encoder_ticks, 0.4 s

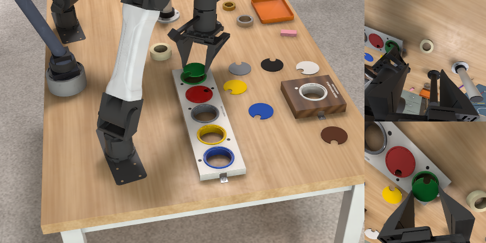R joints 37 29 87 73 91 -6, 314 -115 46, -12 -11 -99, -69 72 0, 59. L joints 45 11 80 80 90 44, 265 50 175, 12 -11 -99, 4 99 -11, 75. Camera -92 -1248 889, 23 72 -65, 94 -34 -5
2473,2381,3039,2874,3081,1977,59,2564,2167,2962,2957,3075,2543,75

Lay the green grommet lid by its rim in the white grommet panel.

2472,2386,3032,2898,3081,1978,49,2564,2167,2962,2957,3075,2543,75
